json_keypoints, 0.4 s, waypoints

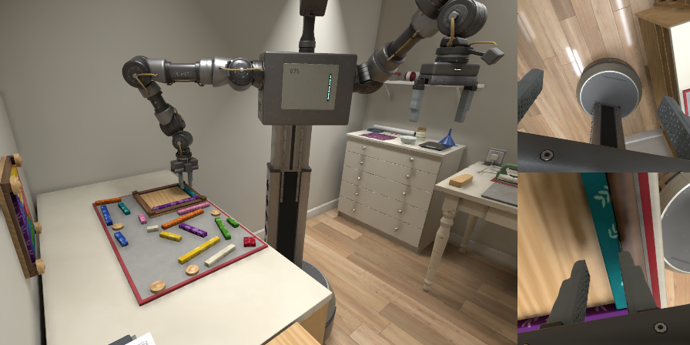R 11 -506 63, 0 0 -100, -52 85 0, 30. L 589 182 469, 0 0 -100, 0 -100 0, 110. Base. Camera 1197 -325 562, -93 12 -35, 12 99 3
{"right": {"points": [11.2, -506.1, 183.1, 24.0, -527.2, 63.0, -1.8, -484.9, 63.1]}, "left": {"points": [588.7, 182.3, 589.0, 588.6, 117.4, 468.9, 588.6, 247.4, 469.1]}, "base": [0.0, 0.0, 0.000]}

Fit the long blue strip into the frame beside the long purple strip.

{"right": {"points": [89.4, -635.3, 201.7, 101.7, -656.5, 81.6, 76.6, -613.8, 81.7]}, "left": {"points": [588.6, 182.8, 588.9, 588.6, 117.8, 468.9, 588.7, 247.8, 468.9]}}
